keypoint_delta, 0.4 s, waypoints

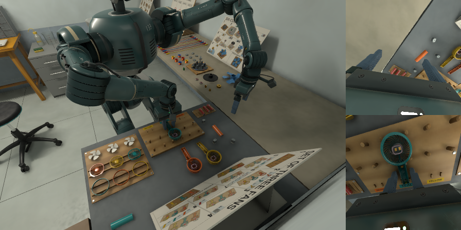R -27 570 524, 1 100 1, -89 1 -47, 34. L 294 479 566, -1 100 0, -64 -1 -76, 110. Base. Camera 592, -1 69 72, 100 2 0

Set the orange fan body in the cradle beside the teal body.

R527466447499501501498500502 L500500500498499499498501499 B500500500
